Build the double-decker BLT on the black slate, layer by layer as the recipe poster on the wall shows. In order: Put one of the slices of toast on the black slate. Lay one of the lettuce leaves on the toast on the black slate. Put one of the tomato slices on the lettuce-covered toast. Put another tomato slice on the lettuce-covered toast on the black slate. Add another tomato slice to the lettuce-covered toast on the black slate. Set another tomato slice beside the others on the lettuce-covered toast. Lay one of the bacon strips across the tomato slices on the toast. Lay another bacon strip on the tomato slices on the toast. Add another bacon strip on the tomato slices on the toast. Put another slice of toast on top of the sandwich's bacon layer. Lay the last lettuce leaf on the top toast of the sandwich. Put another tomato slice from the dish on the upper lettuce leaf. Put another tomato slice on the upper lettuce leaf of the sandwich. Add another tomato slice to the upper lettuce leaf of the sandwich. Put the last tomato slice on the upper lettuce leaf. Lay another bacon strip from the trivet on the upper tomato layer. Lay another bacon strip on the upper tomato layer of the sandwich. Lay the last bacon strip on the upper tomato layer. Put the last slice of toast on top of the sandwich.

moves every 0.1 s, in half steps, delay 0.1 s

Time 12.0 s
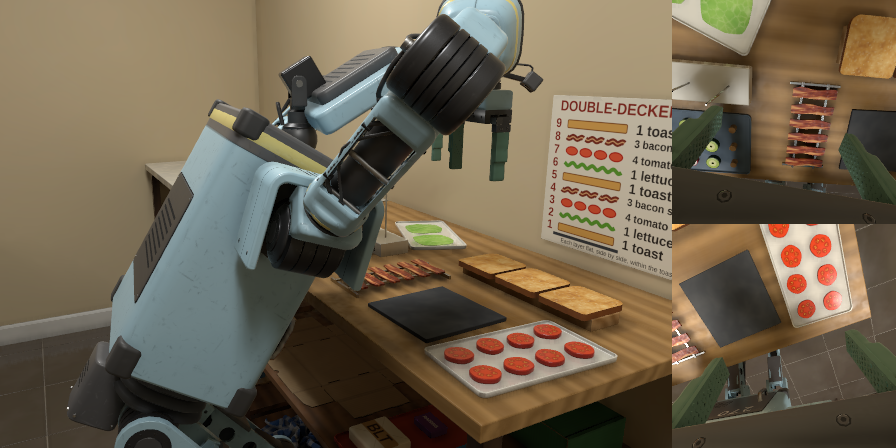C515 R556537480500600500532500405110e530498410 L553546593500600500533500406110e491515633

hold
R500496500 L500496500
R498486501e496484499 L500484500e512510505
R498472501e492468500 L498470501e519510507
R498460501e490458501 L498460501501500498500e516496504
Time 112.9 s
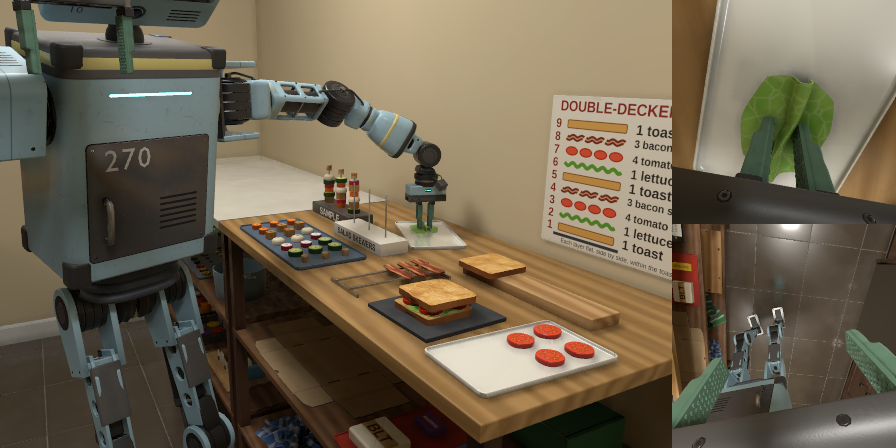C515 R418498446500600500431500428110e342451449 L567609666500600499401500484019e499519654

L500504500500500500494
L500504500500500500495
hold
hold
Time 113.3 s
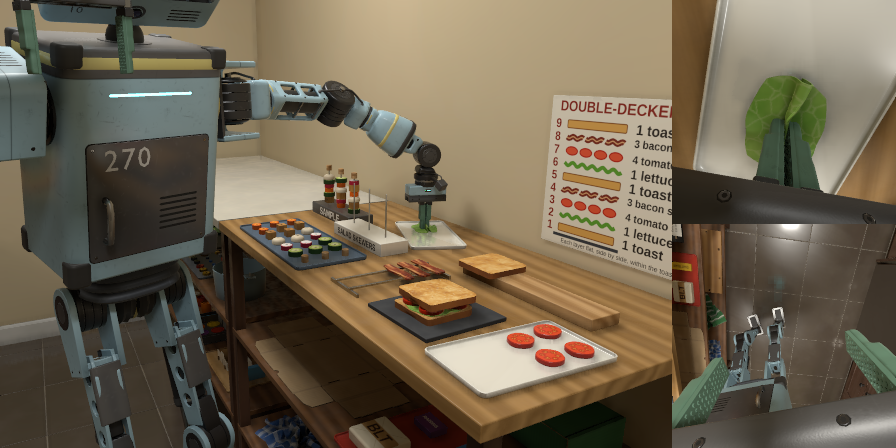C515 R418498446500600500431500428110e342451449 L567609666501600500401501484003e499519654

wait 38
L500476500
L499446496
L497426478500498500500
L494422454500494500500
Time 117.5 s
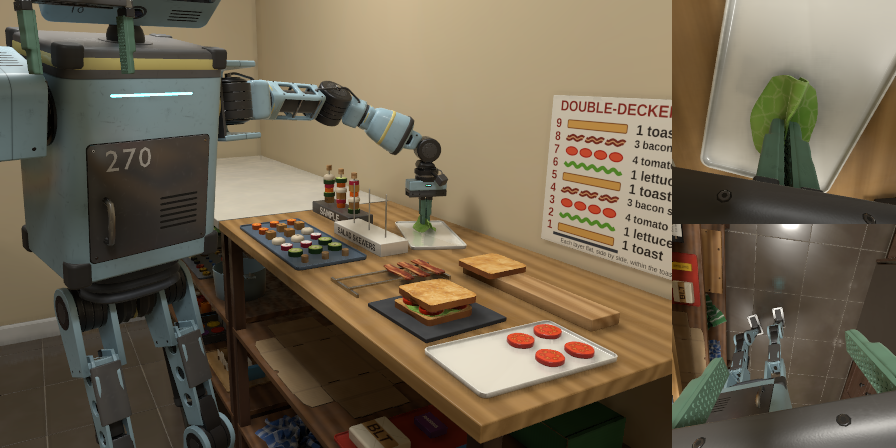C515 R418498446500600500431500427110e342451449 L566602665500600499401500484003e493518659

L493438427502492499500
L490458405502494501500
L489474395501494502500
L490480392498494501500
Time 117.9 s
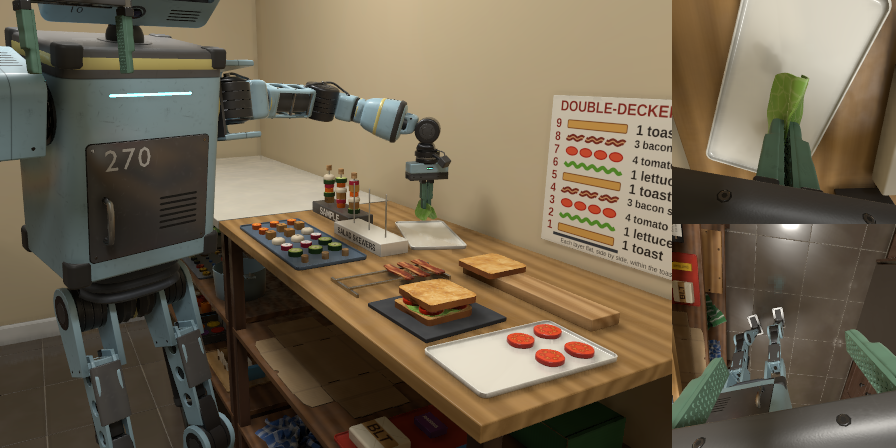C515 R418498446500600500431500428110e342451449 L564590648500600501402501479003e490517662

L488482391498494501500
L488484391
L488488391501496502500
L488490391501494502500
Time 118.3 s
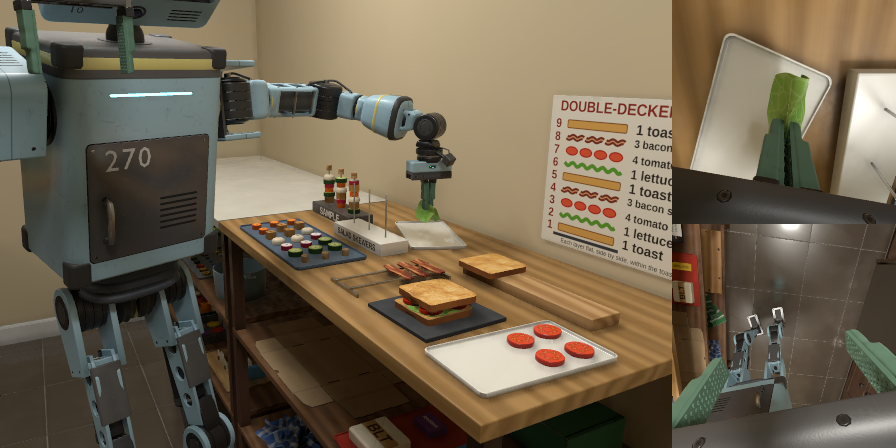C515 R418498446500600500431500427110e342451449 L562586627501600500403501476003e493516660

L488488391498494501500
L489490393498494501500
L489492393
L490492390500496500500
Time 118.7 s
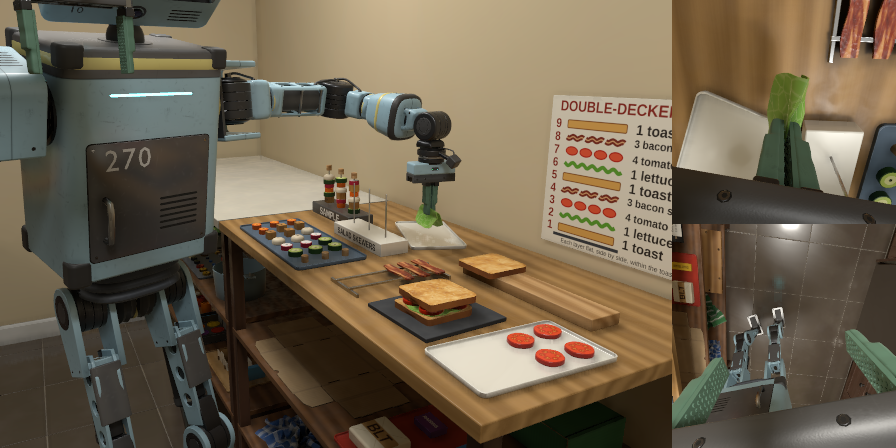C515 R418498446500600500431500427110e342451449 L559584603500600500404500472003e501515652

L490492390500494500500
L489494393e544490437
L489496393498496501500e541488433
L489494393498494501500e539490428
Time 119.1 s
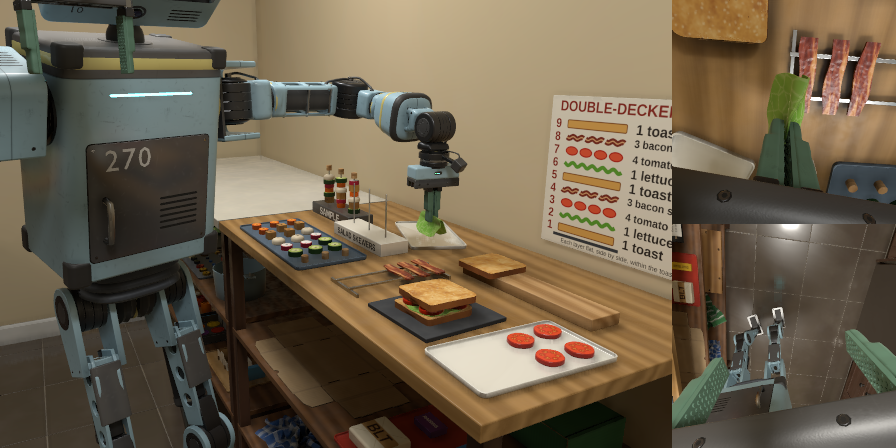C515 R418498446500600500431500427110e342451449 L557582576500600500405500468003e513513636

L488498391
L490500390500496500500
L490500392500494500500
L488500391500494500500
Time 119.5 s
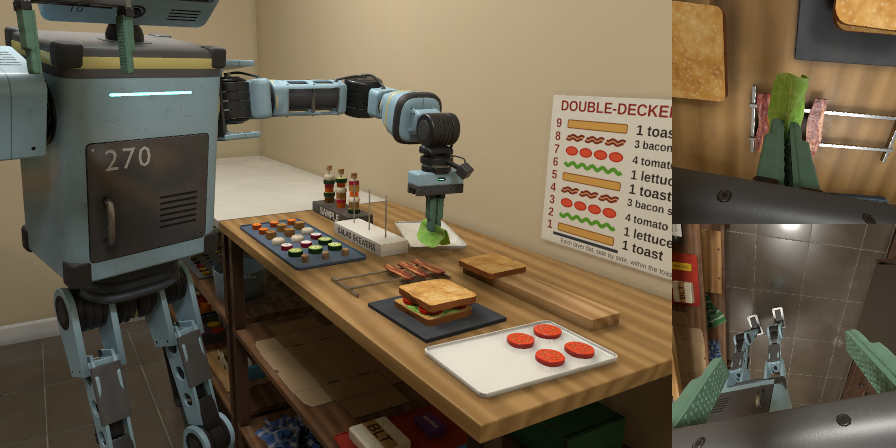C515 R418498446500600500431500427110e342451449 L554582552500600500407500464003e520512617

L486504391500494500500e520496406
L489506393498494501500
L490508392498494501500
L490512398500494500500
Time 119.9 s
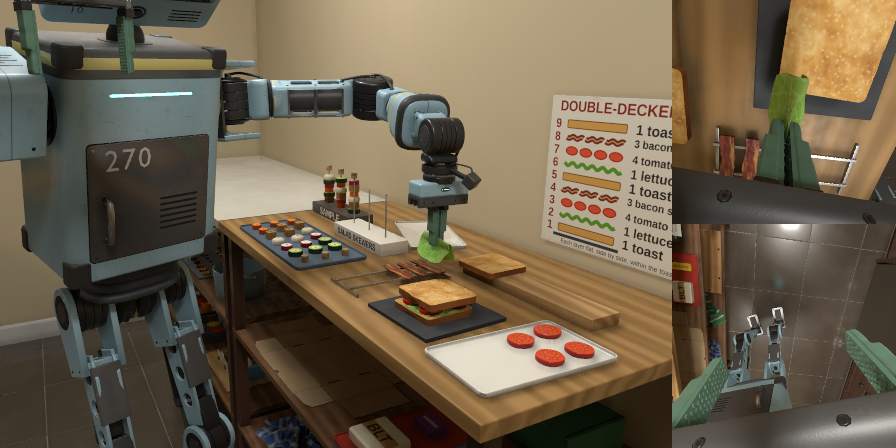C515 R418498446500600500431500428110e342451449 L551583528499600500408499460003e523513596

L491522421500494500500
L495526447500494500500
L498518473
hold
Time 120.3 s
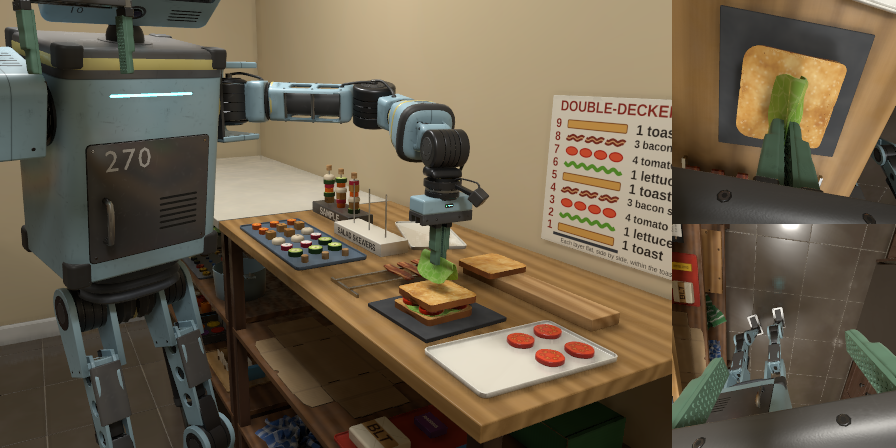C515 R418498446500600500431500428110e342451449 L549587512499600501410499456003e522516582

hold
hold
L500520500499500498500
L502540499
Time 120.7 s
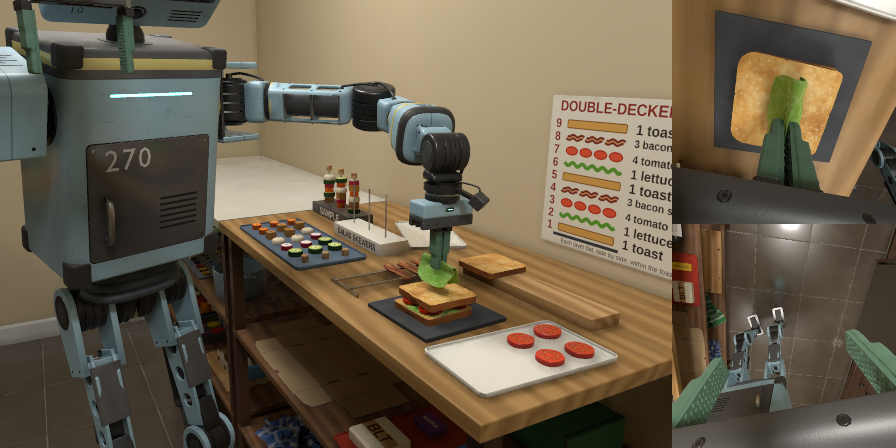C515 R418498446500600500431500427110e342451449 L549588512499600500410499456003e522517583

L500548500499500498500e498516494
L500542500e498514494
L500530500e496512495
L501520502
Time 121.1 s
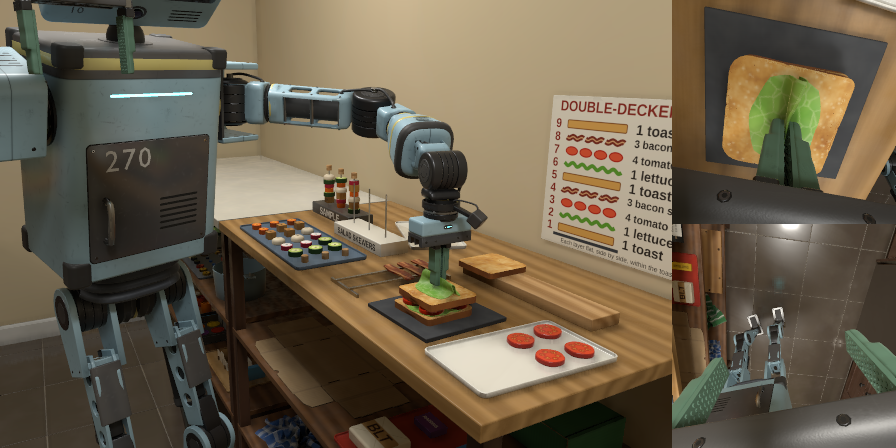C515 R418498446500600500431500428110e342451449 L549597512500600500410500456003e521520581

L500510500
hold
hold
hold
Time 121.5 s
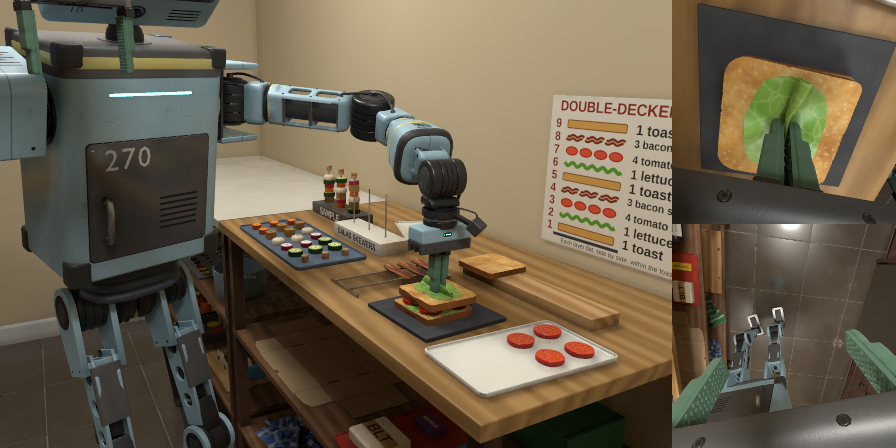C515 R418498446500600500431500428110e342451449 L549599512501600500410500456003e521521581

L500502500
L500504500
hold
hold
hold
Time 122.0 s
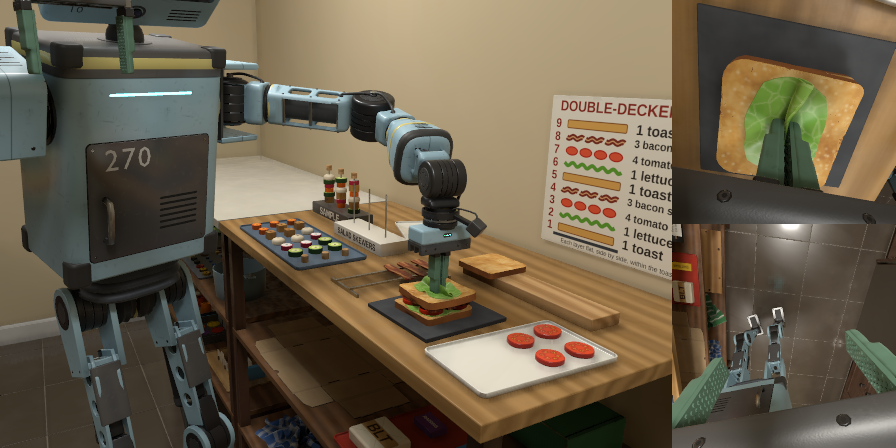C515 R418498446500600500431500427110e342451449 L549599512501600500410500456003e521521581

L500502500500500500540
L500502500500500500540
L500502500500500500540
L500502500500500500532
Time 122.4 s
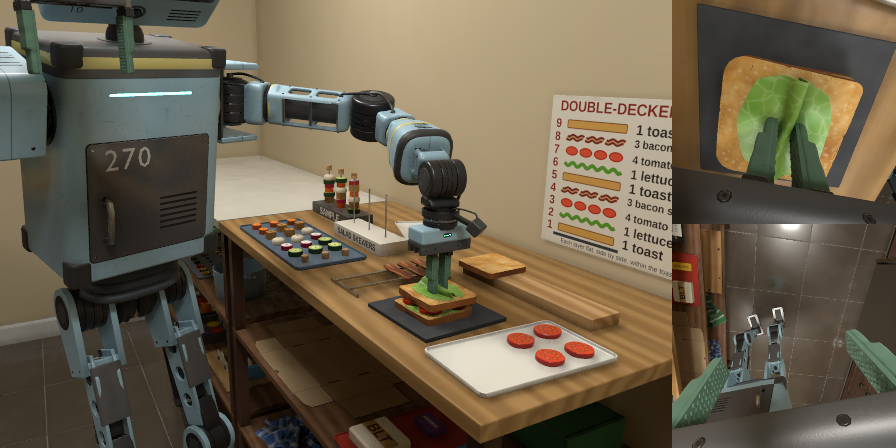C515 R418498446500600500431500427110e342451449 L549599512501600500410500456021e521521581

hold
hold
hold
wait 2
L501486502
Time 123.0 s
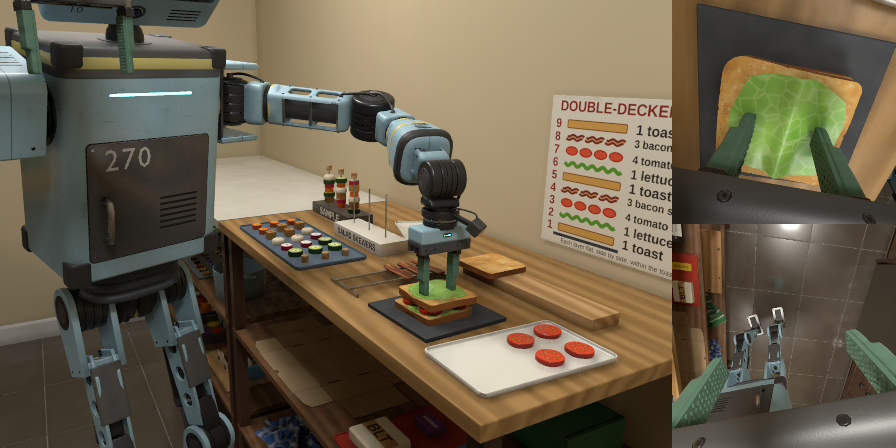C515 R418498446500600500431500427110e342451449 L549599512501600500410500456052e521521581

L498468501
L484458496
L469462495
L465478494
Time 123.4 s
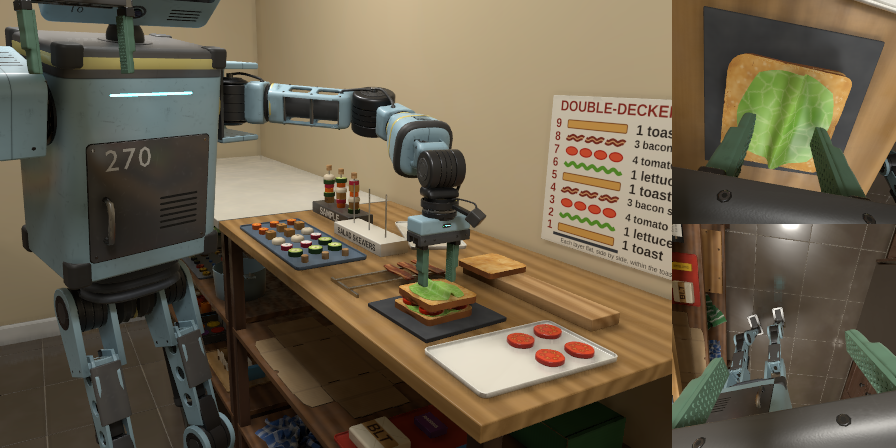C515 R418498446500600500431500427110e342451449 L548594512501600500410500456053e522519582

L467492495
L480500496
hold
hold
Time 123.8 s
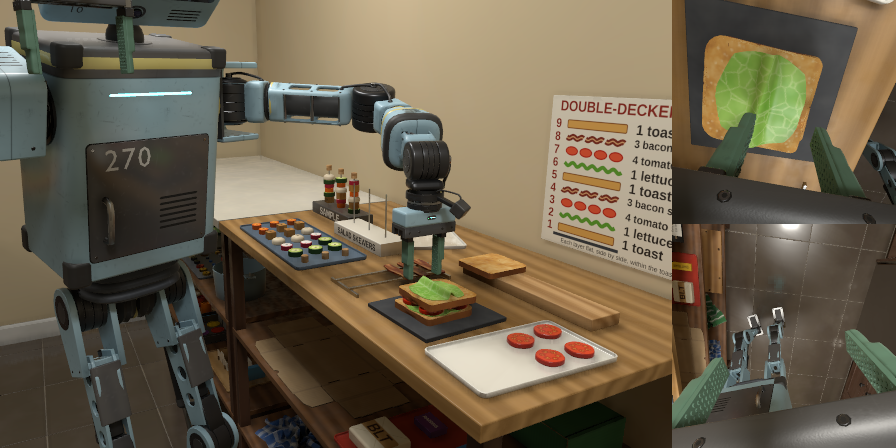C515 R418498446500600500431500428110e342451449 L542591511501600500410501456053e522517584

hold
B502499501
B506496505
B513491510
B520486516
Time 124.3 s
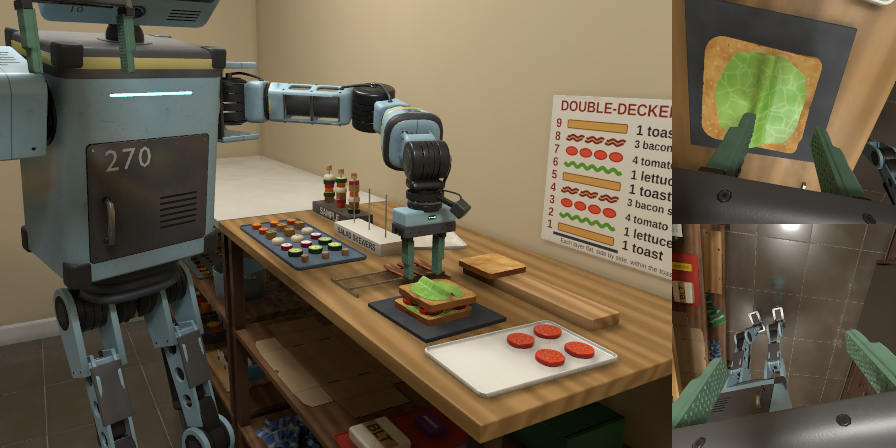C515 R419497446500600500432500427110e343451448 L542591511501600499410500456053e522517583

B526482520
B532479525
B538476529
B543473533
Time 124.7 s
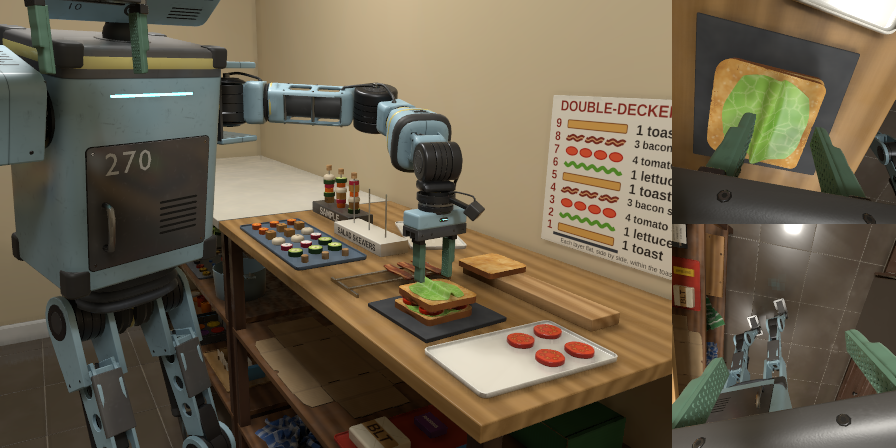C515 R430498432500600500437500422110e356451426 L548591506501600500414500449053e524517576

B547470536
B550468539
B553466541
B554465542
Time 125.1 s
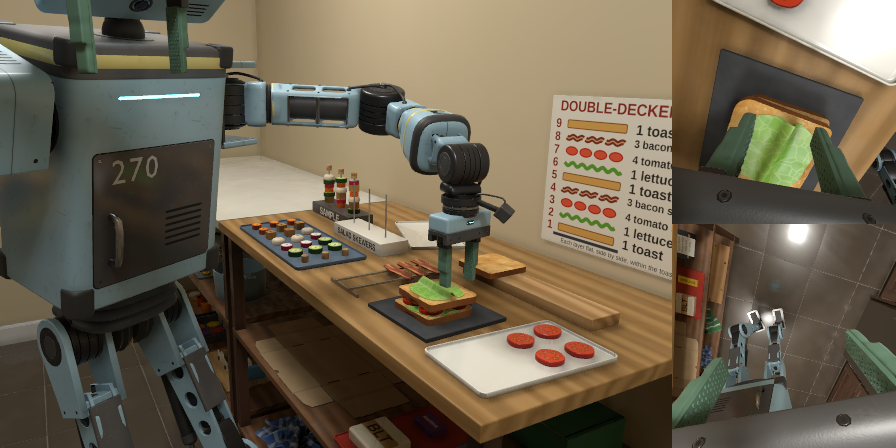C515 R448498415500600500445500417110e372451405 L558591500501600500419500441053e526517569

B555465542
B555465542
B554466542
B552467541
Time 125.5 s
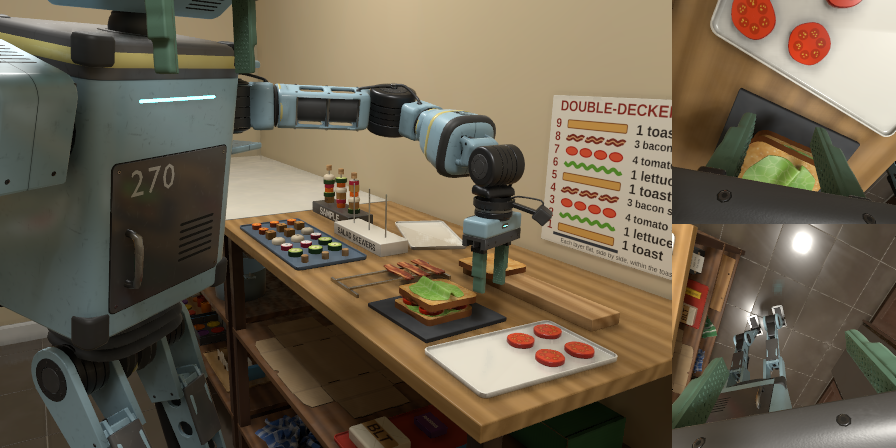C515 R476498393500600500457500410110e406451369 L573591493501600500428500430053e532517556

B550469538
B546471535
B541473532
L499500502 B536476528
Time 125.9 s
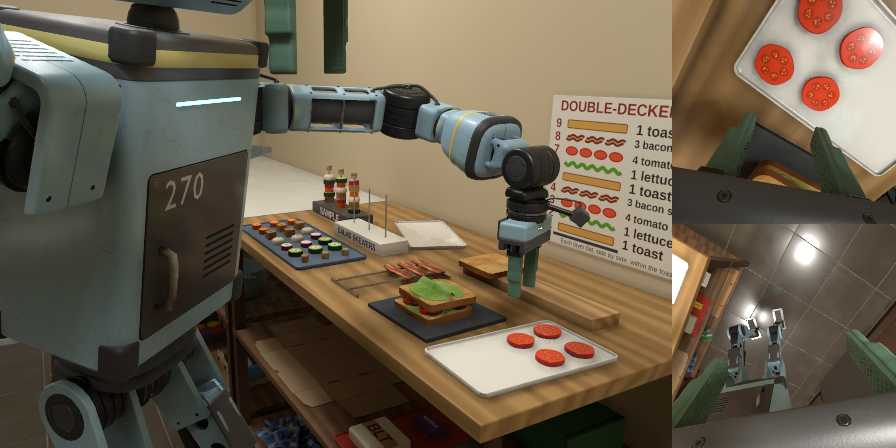C515 R498498381500600500467500406110e427451353 L584591490501600500436500423053e536517549

B531480524
B525484520
B518488515
B511492509
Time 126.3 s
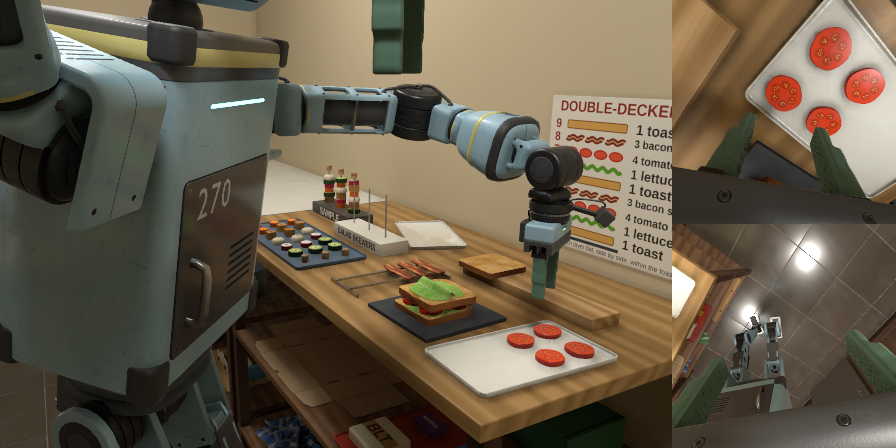C515 R516498372500600500475500403110e449451338 L593591489501600500442500418053e540517543

hold
hold
hold
hold
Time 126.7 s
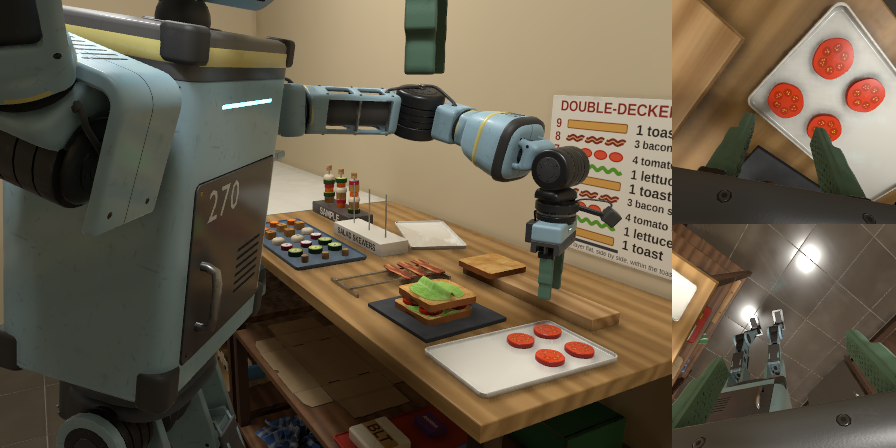C515 R518498372500600500476500403110e450451337 L593591489501600500443500418053e540517543

hold
hold
hold
hold
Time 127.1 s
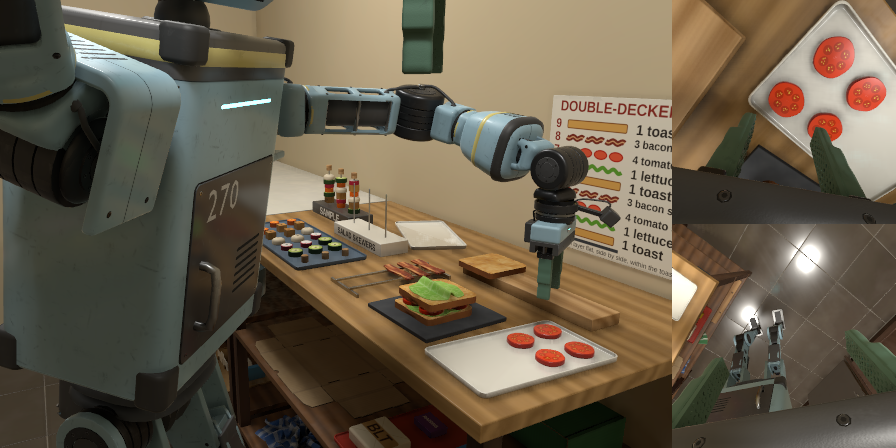C515 R518498371500600500476500403110e450451337 L594591489501600500443500418053e541517543

hold
hold
L486510489500492500500
L468522476500484500504
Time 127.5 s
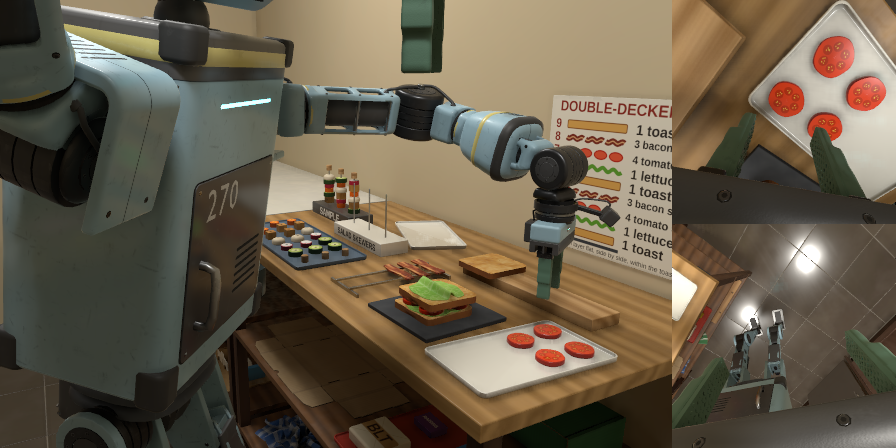C515 R518498372500600500476500403110e450451337 L593591489501600500444500417053e541517543

L449534463500478500500
L443538457500476500500
L452534464501478502500
L468526476501482502500
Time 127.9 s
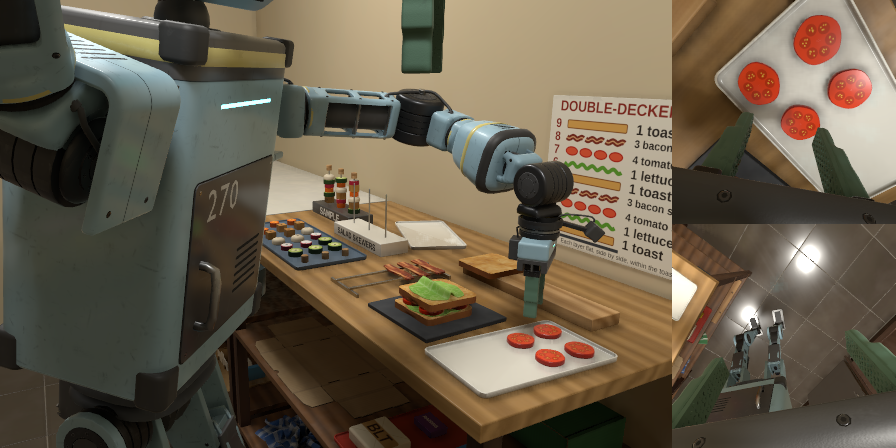C515 R518498372500600500476500403110e450451337 L584598482501600500456501410057e541520542

L486516488
hold
L500500500
hold
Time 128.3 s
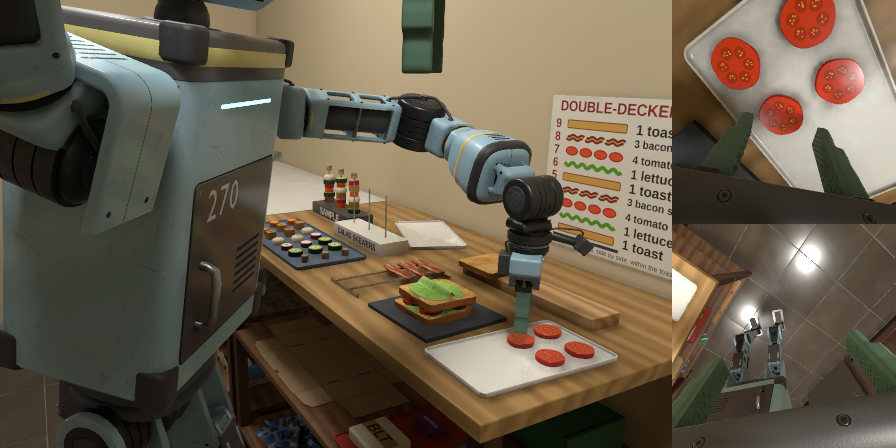C515 R518498372500600500476500403110e450451337 L580601478500600501464501407057e541522541

L500502500
L499514502498500501500
L499528504
L499534504e501510496
L501532502
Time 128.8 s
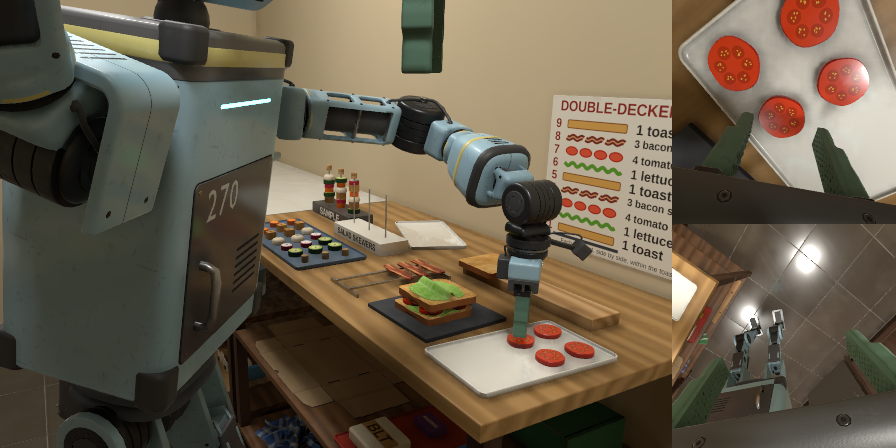C515 R518498372500600500476500403110e450451337 L579605479500600500464500407057e541524541

L500524500
L500518500
L500510500
hold
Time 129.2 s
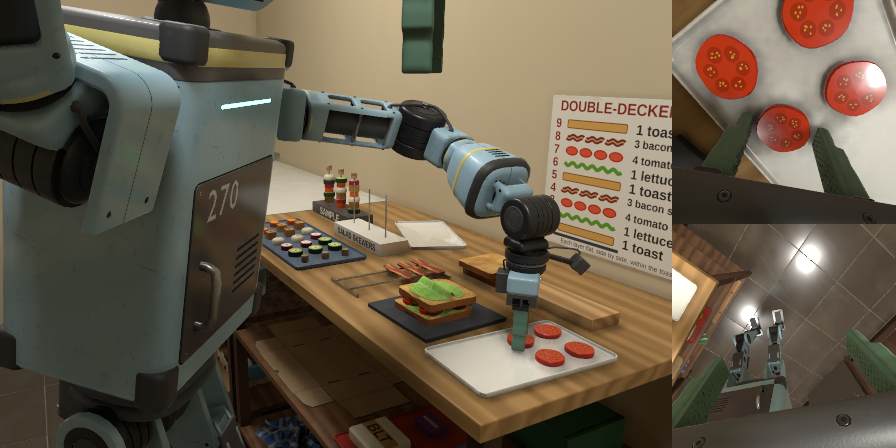C515 R518498372500600500476500403110e450451337 L579610479500600500464500407057e541525540

hold
L500500500
L500498500
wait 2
L500498500500500500484
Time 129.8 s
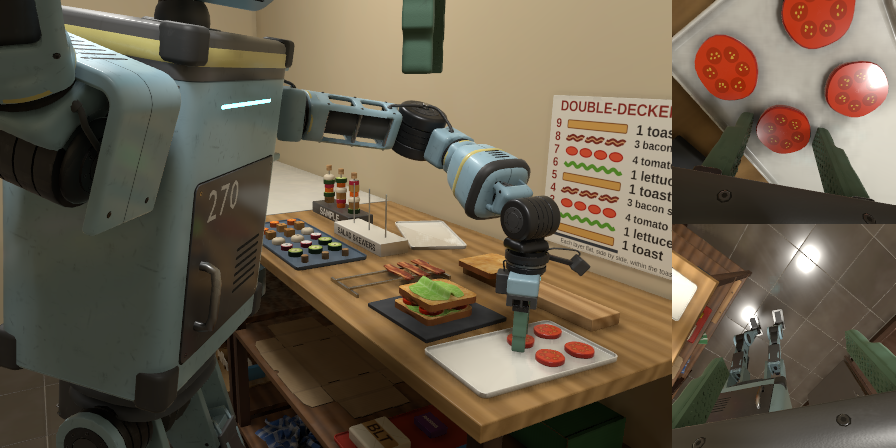C515 R518498372500600500476500403110e450451337 L579610479500600500464500407057e541525540

hold
hold
hold
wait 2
L498476501500494500500
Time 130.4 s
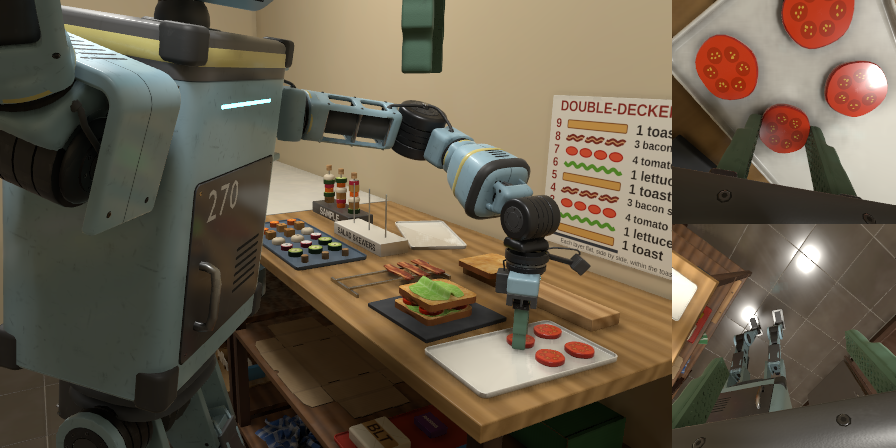C515 R518498372500600500476500403110e450451337 L579610479500600500464500407043e541525540

L493450506500488500500
L479436521500476500500
L461438537500466500500
L445444552500464500500e466464573
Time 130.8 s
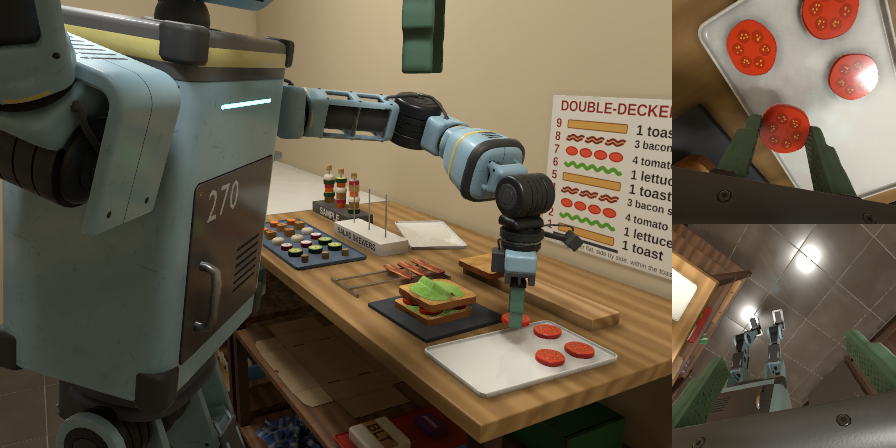C515 R518498371500600500476500403110e450451337 L576599482500600500477500403042e540521544

L432452564500464500500e455468580
L425462569501464502500e446478583
L423472571501464502500e439488581
L421478572501464502500e431494582
